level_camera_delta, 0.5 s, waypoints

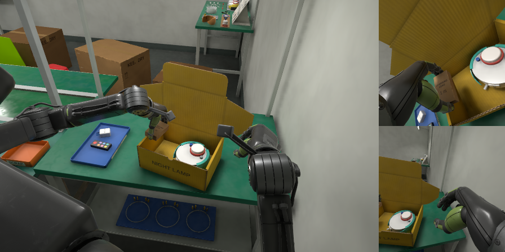R 151 420 460, -24 80 55, 58 -34 74, 26, tips 15 26 125, 24 68 125, 6 68 125, -10 40 66, -21 39 60. L -97 559 696, -8 99 11, -40 7 -91, 81, tips 15 -2 125, 24 -96 125, 6 -99 125, -10 -43 56, -22 -42 51. Base. Camera 716, 2 62 79, 100 -4 0

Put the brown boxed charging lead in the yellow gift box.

R500500500500500500499t500500500i500500500m500500500r500500500l500500500 L529503503502484501485t501489501i500508501m500502500r500501500l500500500 B500500500
